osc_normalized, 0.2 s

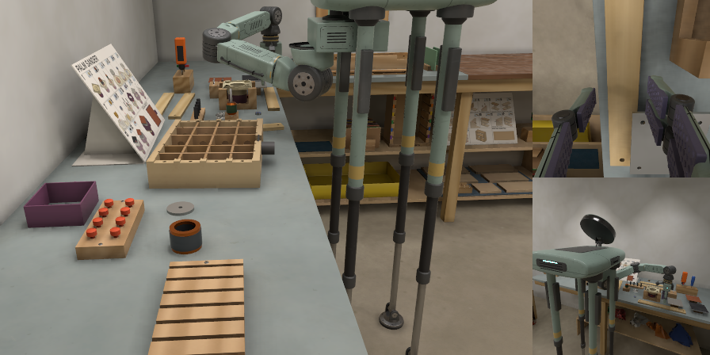R 320 -497 75, 0 0 -100, 100 1 0, 53. Base. Camera 421 1468 455, -4 -93 -38, -100 4 -1

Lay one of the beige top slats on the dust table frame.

[0.002, 0.001, -0.014, 0.006, 0.003, -0.006, 0.12, 0.000, 0.000, 0.000]
